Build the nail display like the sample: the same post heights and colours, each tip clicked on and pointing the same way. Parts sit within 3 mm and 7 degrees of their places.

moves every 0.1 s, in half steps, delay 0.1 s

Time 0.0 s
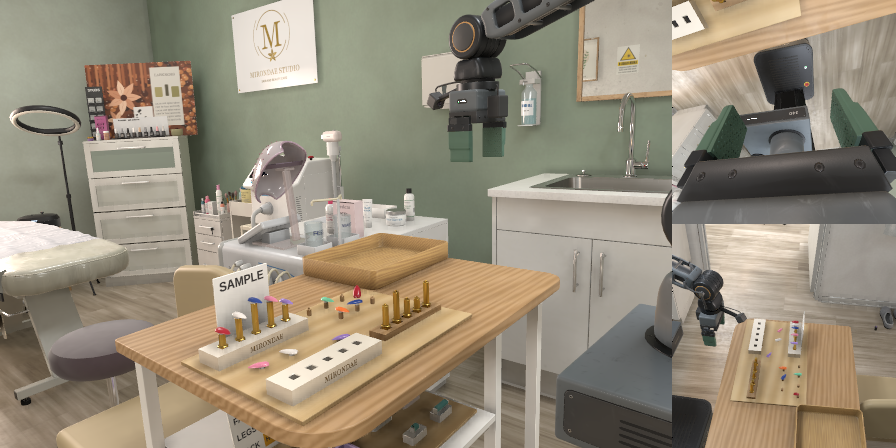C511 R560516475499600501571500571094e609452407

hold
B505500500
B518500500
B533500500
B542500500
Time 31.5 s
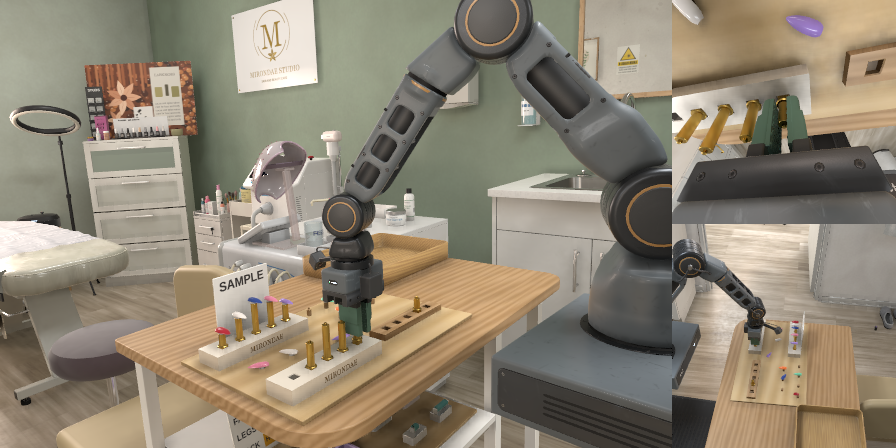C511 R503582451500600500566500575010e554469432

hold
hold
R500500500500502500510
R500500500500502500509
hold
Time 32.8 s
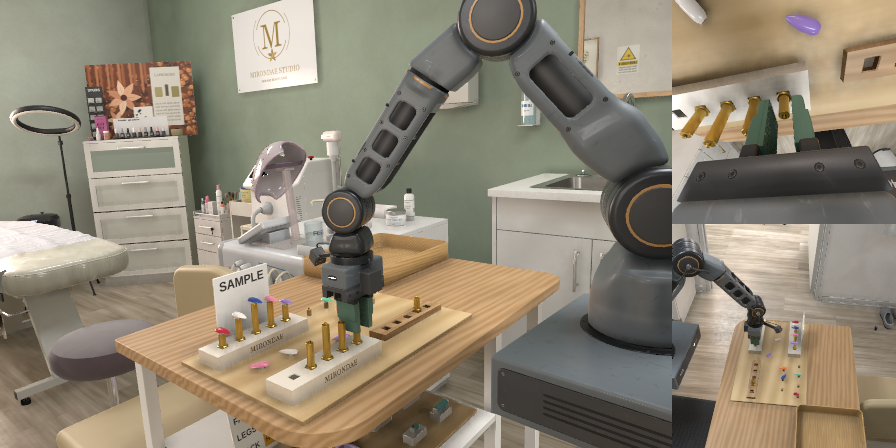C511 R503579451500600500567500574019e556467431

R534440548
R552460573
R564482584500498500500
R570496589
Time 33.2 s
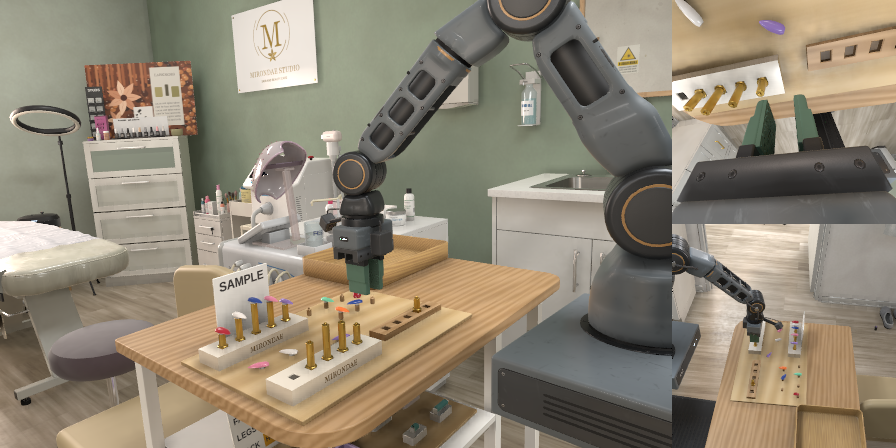C511 R508567458500600500567500574024e566461431

R570502592
R569508591
R566520588
R555538573
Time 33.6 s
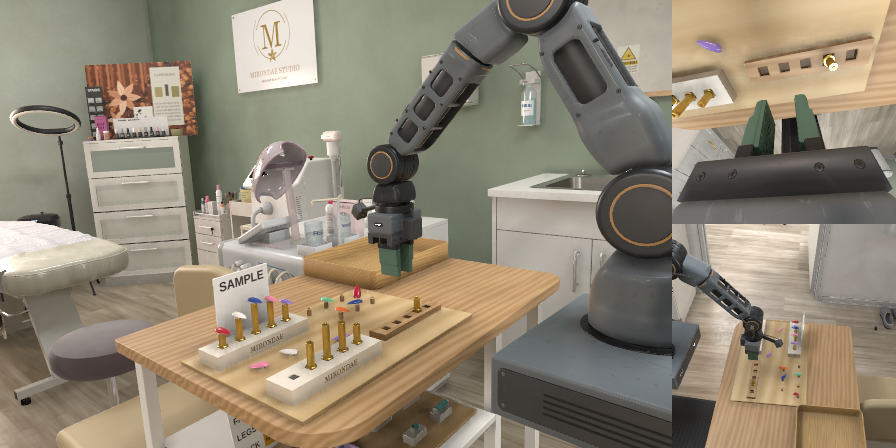C511 R525566480500600500566500575025e572460438

R534556548
R518558525
R507546510
R501528501
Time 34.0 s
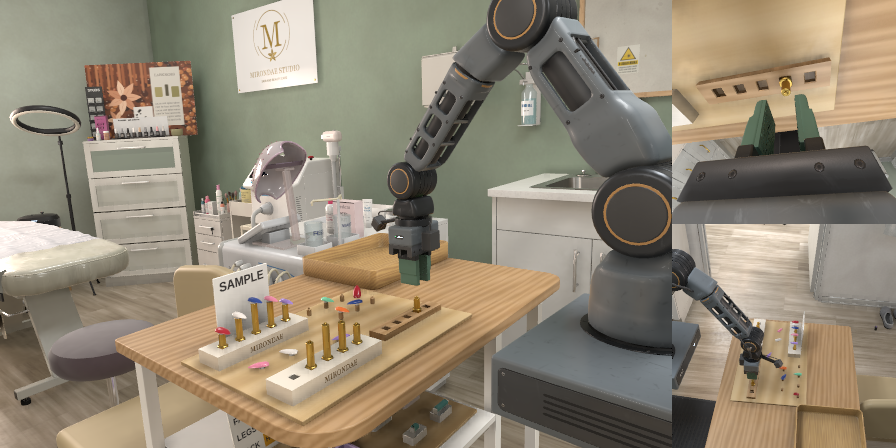C511 R533575491500600500567500575025e571465448

hold
R500502500
hold
hold
R500508500
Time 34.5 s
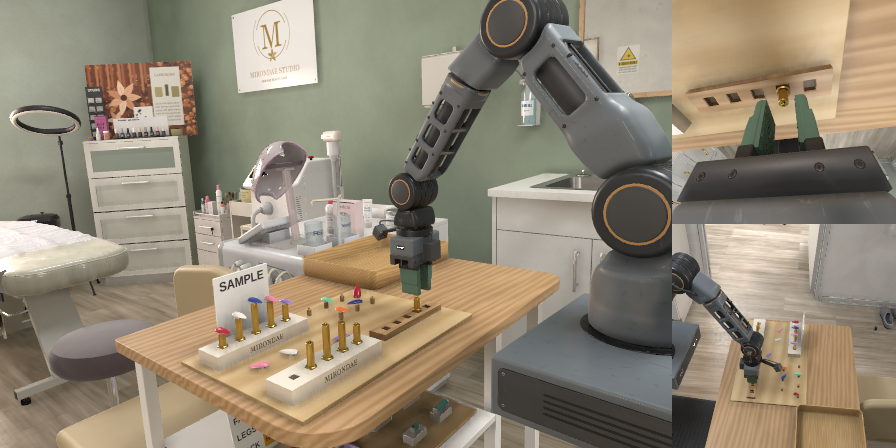C511 R534580492500600500566500575025e570466449

R500518500
R500526500
R500530500
R500526500
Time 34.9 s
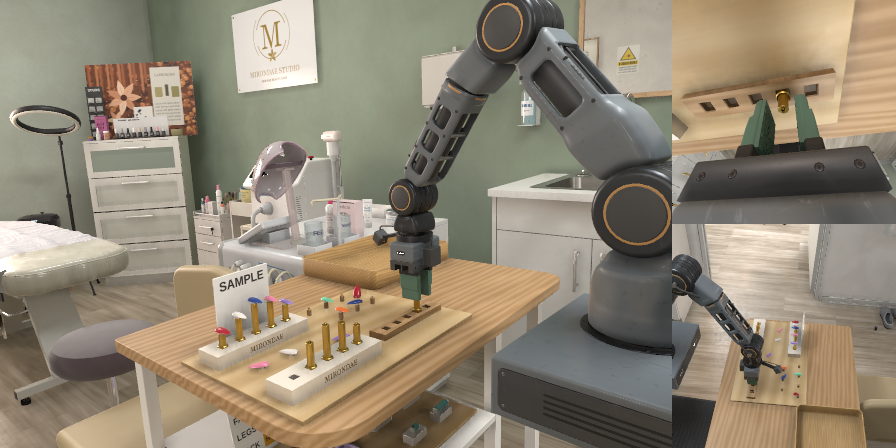C511 R534582492500600500566500575025e568468451

R500518500
R500510500
hold
hold
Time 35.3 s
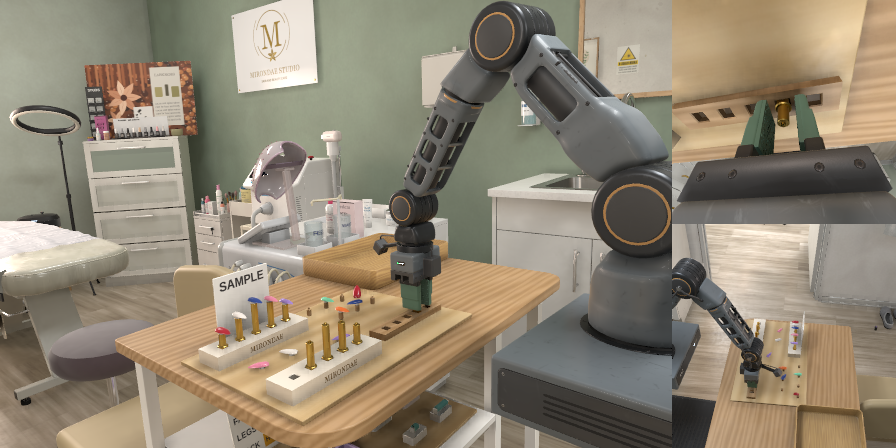C511 R534587492500600500567500575025e566470453

R500500500500500500475
hold
hold
hold
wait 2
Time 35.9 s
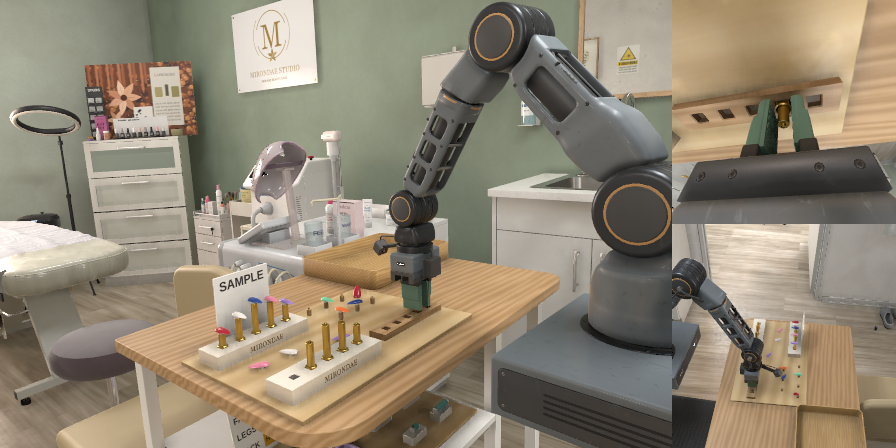C511 R534588492500600500567500575014e566470453

hold
hold
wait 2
R500484500
R500466500
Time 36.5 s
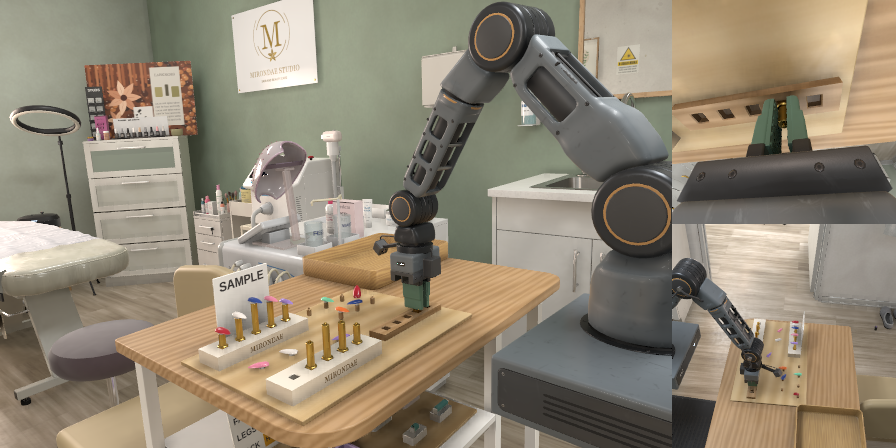C511 R534588492500600500567500575010e566470453

R499444499
R495424493
R479414475
R463416455
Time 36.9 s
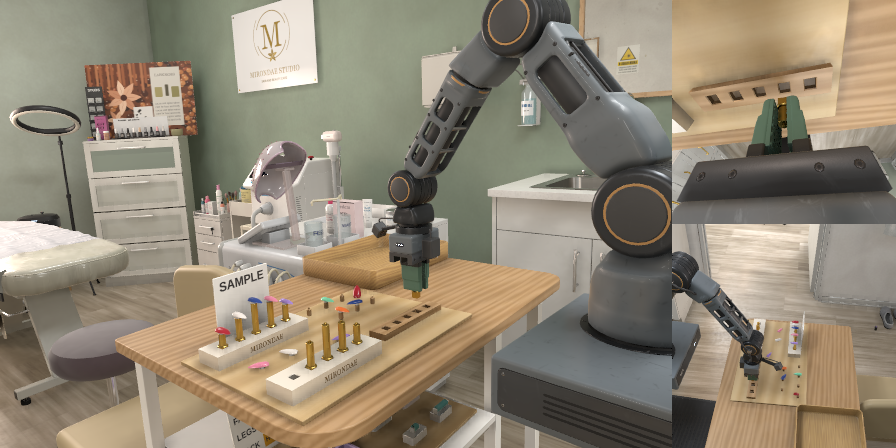C511 R533576491500600500567500575010e571465447

R445442433
R432470418
R426490410
R426498410
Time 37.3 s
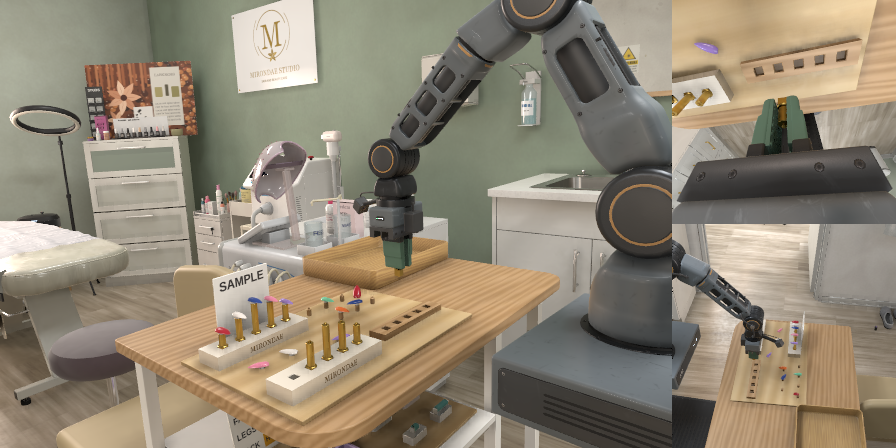C511 R522563478500600501566499575010e573460436

R426502407
R424502408
R424502408
R426502410
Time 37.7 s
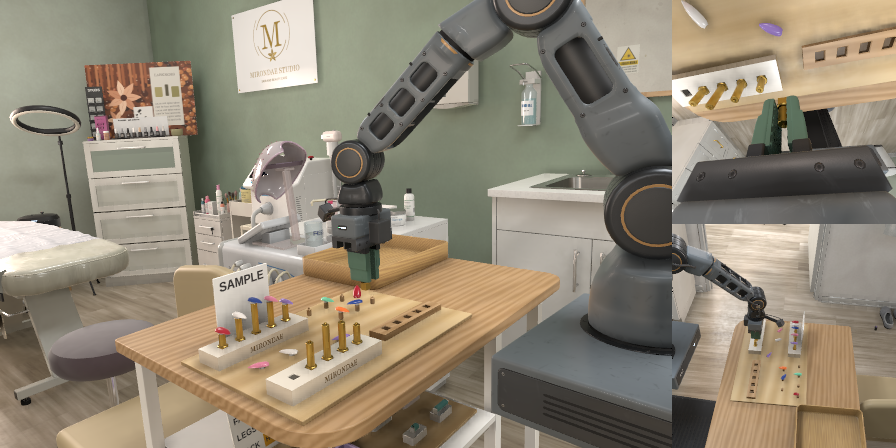C511 R508562460500600500566499575010e566461430

R426502410
R424506408
R429524412
R436544422
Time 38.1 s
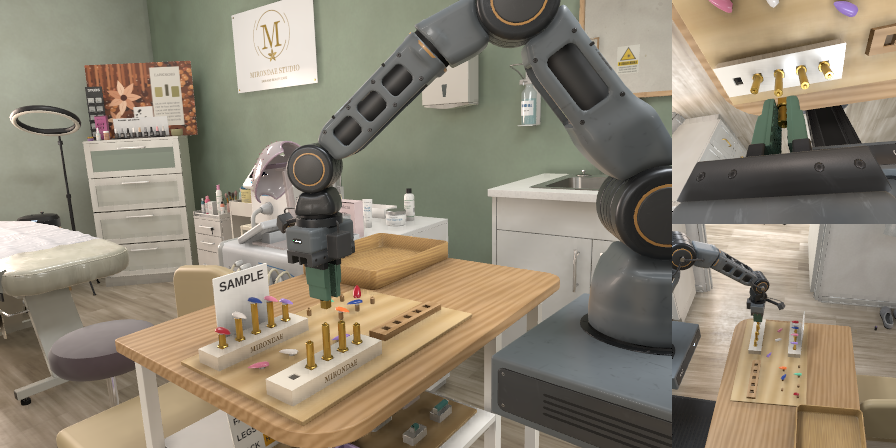C511 R489563437500600500566500575010e557465423

R455564445
R475572468
R490560488
R497540497
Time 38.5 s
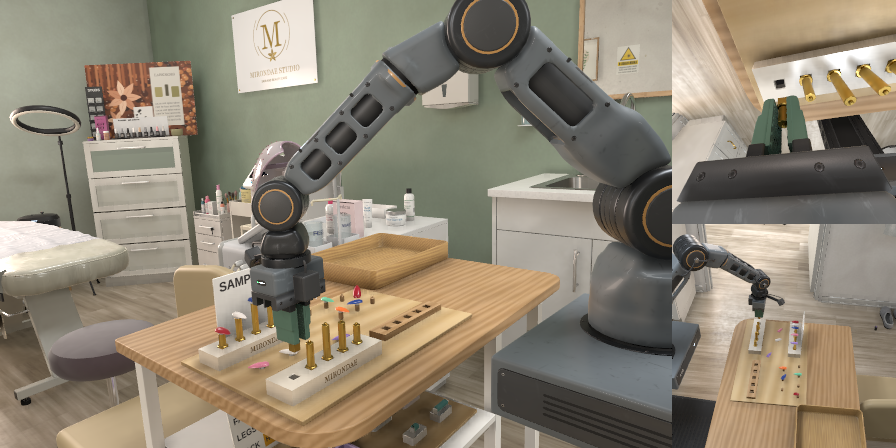C511 R479574425500600500566500575010e546473419

R500520500
hold
hold
hold
